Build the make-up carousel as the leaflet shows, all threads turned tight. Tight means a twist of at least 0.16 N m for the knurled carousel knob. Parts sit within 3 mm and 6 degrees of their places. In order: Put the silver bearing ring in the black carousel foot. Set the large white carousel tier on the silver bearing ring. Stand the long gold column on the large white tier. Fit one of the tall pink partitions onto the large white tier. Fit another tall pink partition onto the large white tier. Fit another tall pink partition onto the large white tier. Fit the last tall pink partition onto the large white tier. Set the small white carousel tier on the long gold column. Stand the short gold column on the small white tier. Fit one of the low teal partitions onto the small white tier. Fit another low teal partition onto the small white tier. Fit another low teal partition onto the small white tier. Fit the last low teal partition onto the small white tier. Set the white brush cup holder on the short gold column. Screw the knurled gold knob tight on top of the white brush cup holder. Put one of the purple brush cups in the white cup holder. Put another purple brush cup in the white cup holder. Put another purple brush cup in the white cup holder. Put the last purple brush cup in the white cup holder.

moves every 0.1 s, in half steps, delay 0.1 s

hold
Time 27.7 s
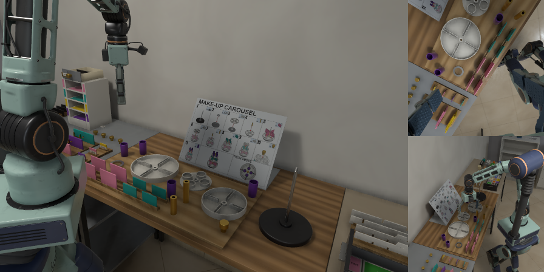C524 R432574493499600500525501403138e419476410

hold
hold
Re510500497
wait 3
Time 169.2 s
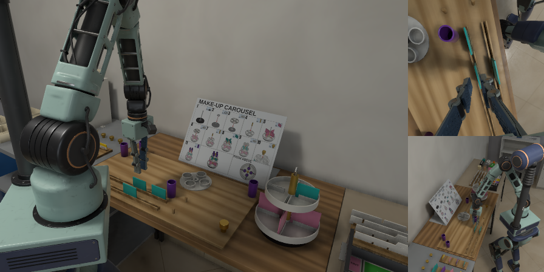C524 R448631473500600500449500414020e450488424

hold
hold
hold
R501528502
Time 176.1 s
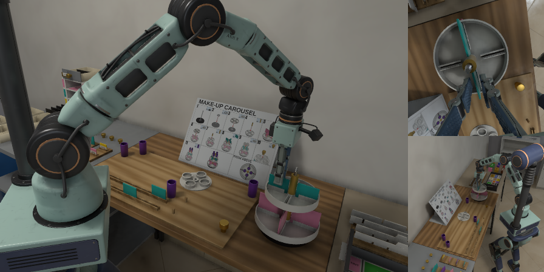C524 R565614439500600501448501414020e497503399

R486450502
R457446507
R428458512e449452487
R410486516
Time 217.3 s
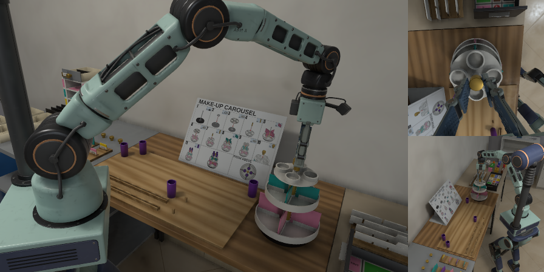C524 R574594433499600502450501414028e498503395

R500502500498604501500
R498502501498606501500
R498502501498606501500
R498500501498606501500
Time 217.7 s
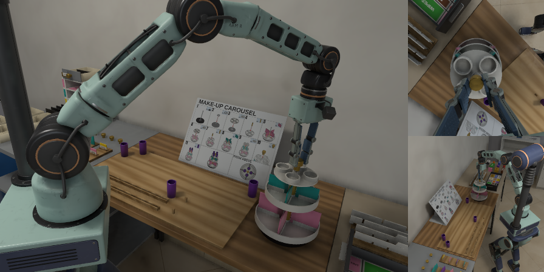C524 R574594433500600502403500475028e495502400

R498500501498606501500
R498500501498606501500e498502519
R498500501498604501500
R500500500500600500500
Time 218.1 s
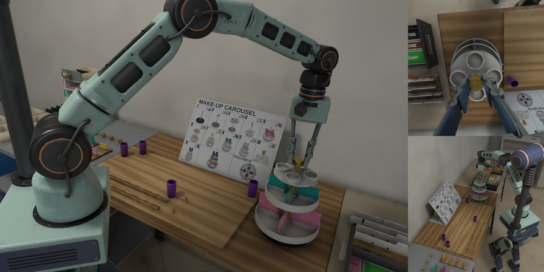C524 R574594433500600501415500553028e494502404

R500500500500578500500
R500500500500554500500
R500500500500540500500
R500502500500538500500e491510537
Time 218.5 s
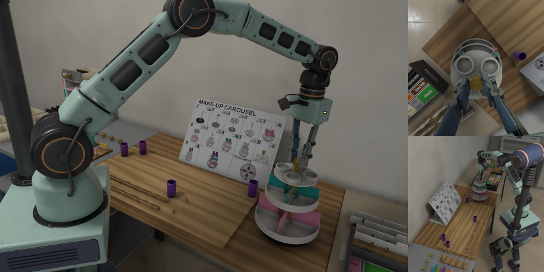C524 R574594433500600501453499588028e493502407

R497502499501538502500e479520572
R500500500500528500500e481522567
hold
R500498500
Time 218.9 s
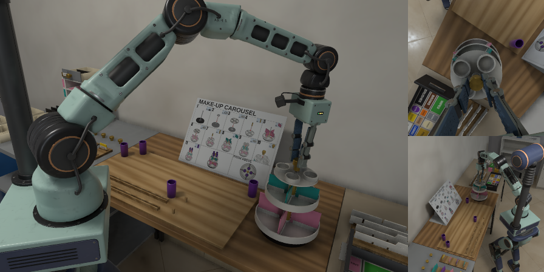C524 R574594433499600501475499597028e489506418

hold
R500498500500500500513
hold
hold
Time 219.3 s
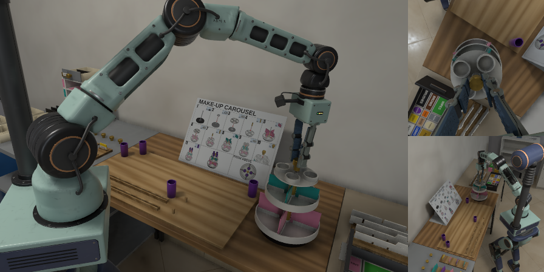C524 R574594433499600501475499597030e489506418

hold
R500502500
R499502498500472500500
R499502498500428500500
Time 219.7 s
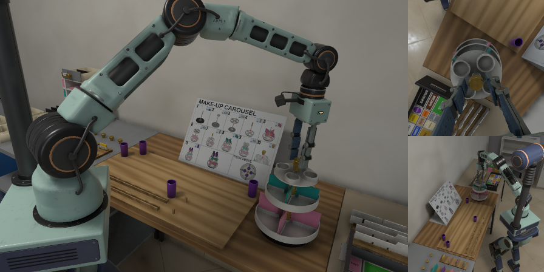C524 R574594433499600501473499596041e489505418

R502500499500400500500
R503500501500392500500
R502500499500392500500
R502500499500392500500
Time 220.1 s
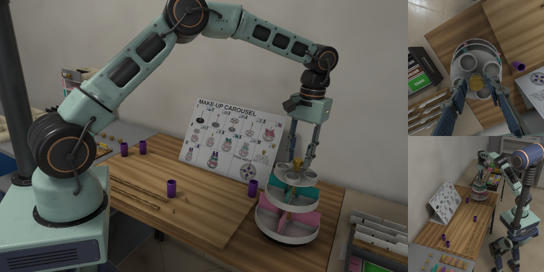C524 R574594433499600501415499553041e491504413

R502500499501392502500
R503500501501390502500
R503500501500392500500
R501500502502394499500
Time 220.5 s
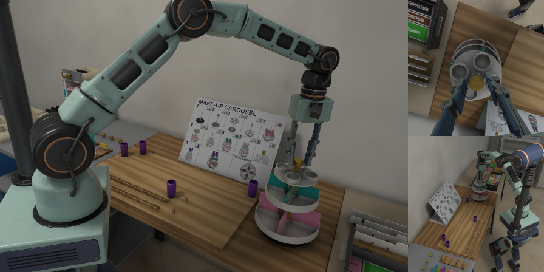C524 R574594433499600500403499474041e493503409

R501500502503394501500
R501500502501390502500
R501500502500392500500
R499500503500392500500
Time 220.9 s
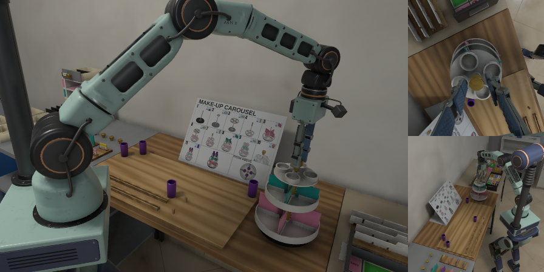C524 R574594433499600501453500412041e495503404

R501500502500394500500
R501502502500392500500
R498502501501392502500
R498500501501392502500
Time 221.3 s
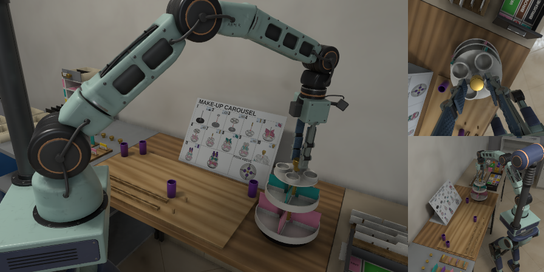C524 R574594433500600500532500405041e496503400

R499500503500394500500
R498500501500392500500
R497500499501392502500
R497500499501392502500
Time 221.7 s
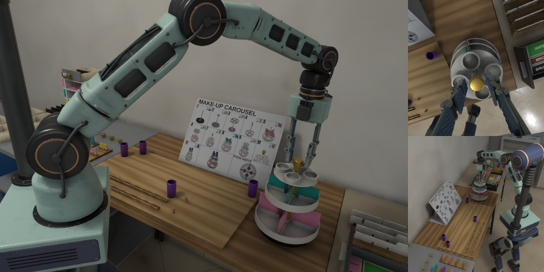C524 R574594434500600500591501458041e498503395

R498500501502392499500
R498500501502392499500
R499500498500392500500
R499502498500394500500
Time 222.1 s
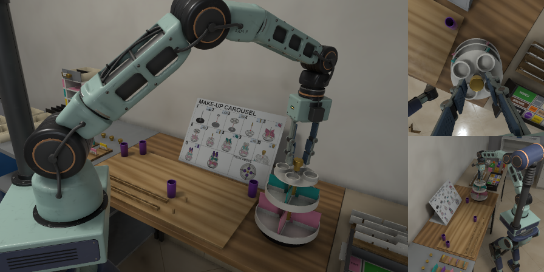C524 R574594434500600501592500538041e500504390

R499500498500394500500
R499500498500392500500
R499500498500390500500
R499502498501390502500
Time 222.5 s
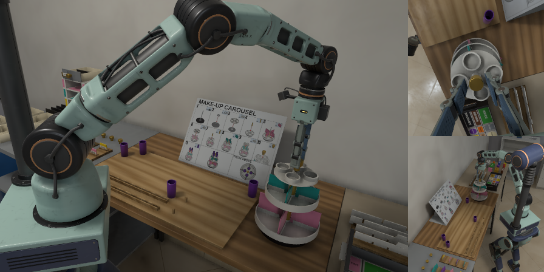C524 R573594433500600501536499593041e502505386

R502500499501394502500
R502500499500392500500
R501500497500420500500
R500500500500466500500
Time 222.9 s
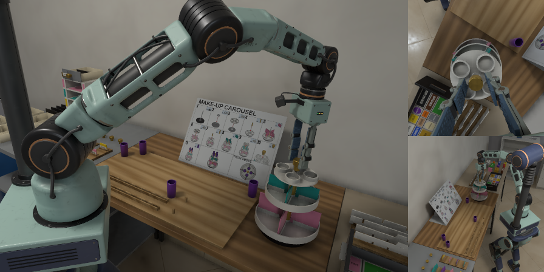C524 R574594433499600500459499591041e504508382

hold
hold
R500500500500500500460
hold
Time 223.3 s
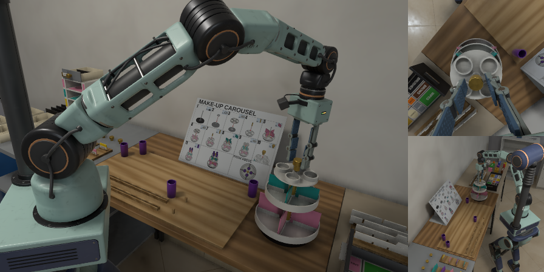C524 R574594433499600500452499588041e504508382

hold
hold
hold
hold
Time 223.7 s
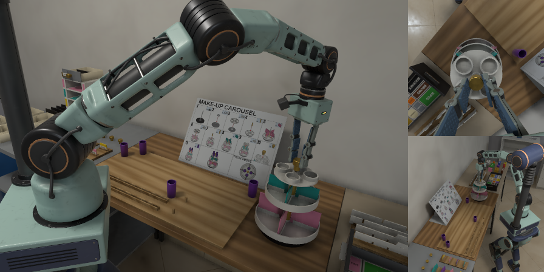C524 R574594433499600500451499587028e504508382

hold
R498500501500528500500
R498500501500572500500
R498500501500600500500
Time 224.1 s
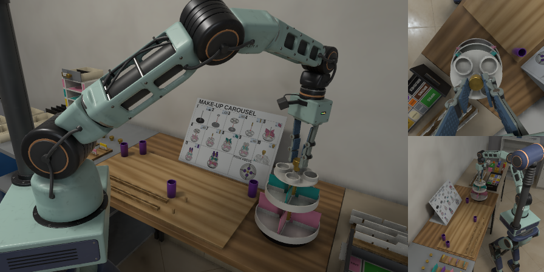C524 R574594433499600501466499594028e504507383

R498500501500608500500
R499500503500608500500
R499500503500608500500
R499500503500606500500
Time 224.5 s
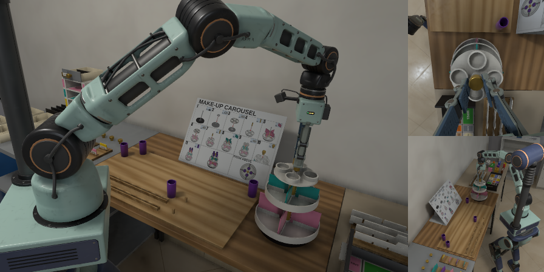C524 R574594433499600501545499589028e501505388

R499500503500608500500
R499500503498608501500
R499500503498606501500
R500500504500608500500
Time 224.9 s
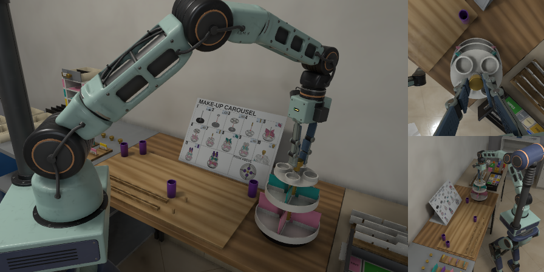C524 R574594433499600501596500528028e499504392

R500500504498608501500
R502500504498608501500
R502500504500606500500
R501500502500608500500
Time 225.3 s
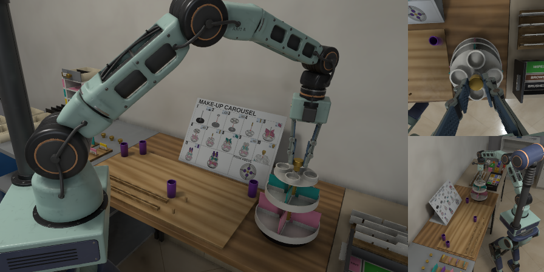C524 R574594433499600501587501450028e497503397

R501500502500608500500
R501500502499610498500
R501500502499608498500
R503498501499606498500
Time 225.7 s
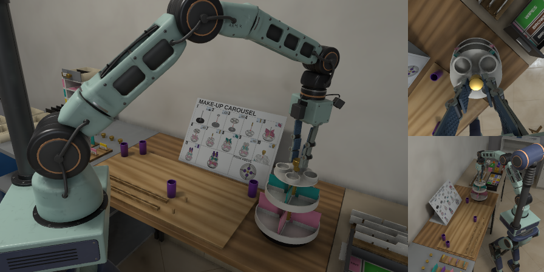C524 R574594433499600501522501402028e495503402

R503498501499608498500
R502498499497608499500
R502498499498608501500
R502498499497608499500
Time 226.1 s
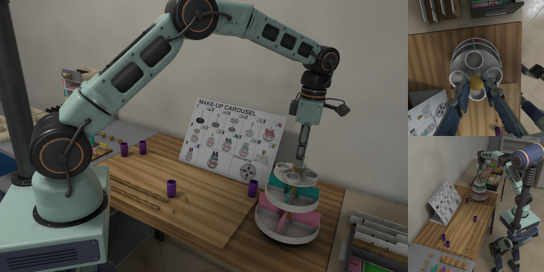C524 R574594433499600501444501417028e494503406

R500498500497608499500
R500498500498608501500
R499498498498608501500
R499498498498608501500
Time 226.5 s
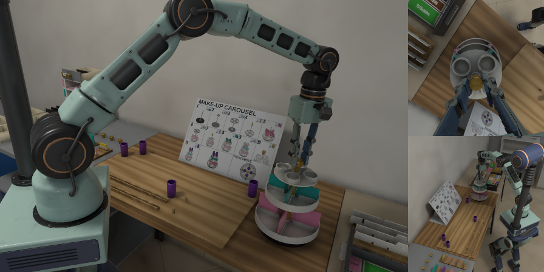C524 R574594433500600501401500484028e492503411

R499498498498608501500
R499498498498608501500
R497498499498608501500
R497498499498608501500
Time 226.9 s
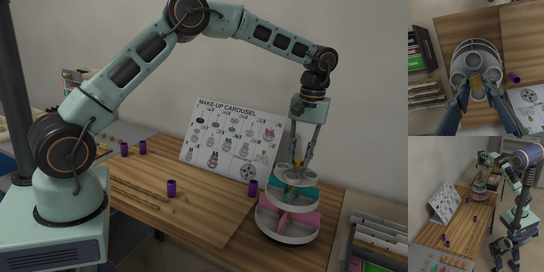C524 R574595433500600501420499561028e490505416

R497498499498610501500
R497498499498578501500
R497498499500536500500
hold
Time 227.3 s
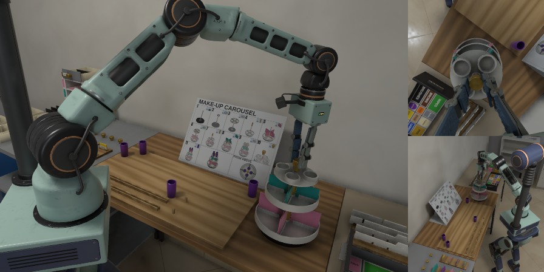C524 R574595433500600501475499597028e489506419

hold
R497498499498500501513
hold
hold
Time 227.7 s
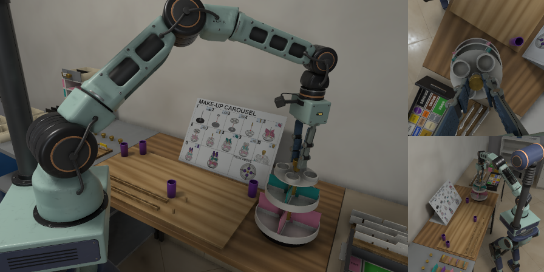C524 R574594433500600500476500597032e489506419

R500500500
R500500500500488500500
R500500500501450502500
R502500499501410502500
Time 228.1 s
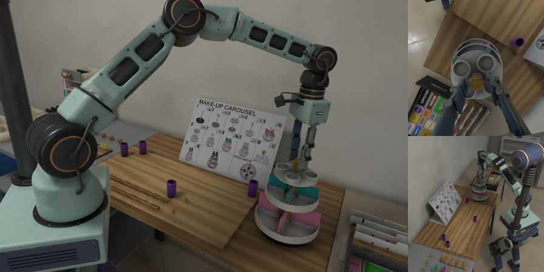C524 R573594433500600500468500595042e489506418

R504502498502394499500
R502500499502392499500
R502498499500392500500
R502500499500394500500
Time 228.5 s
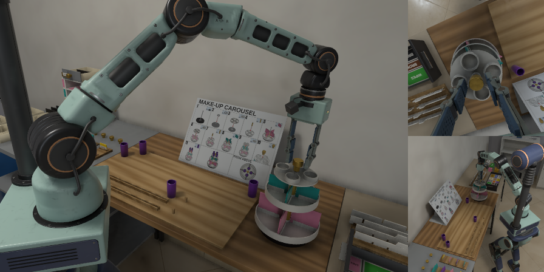C524 R574594433500600501410499544041e491504413

R501502502501394502500
R501500502501392502500
R503500501500390500500
R503500501502392499500
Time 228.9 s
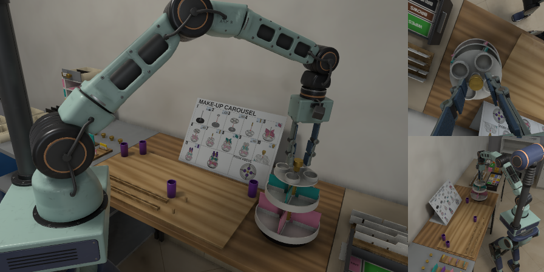C524 R574594433499600500406499465041e493503409

R501500502501394502500
R501500502501392502500
R501500502500392500500
R501500502502392499500
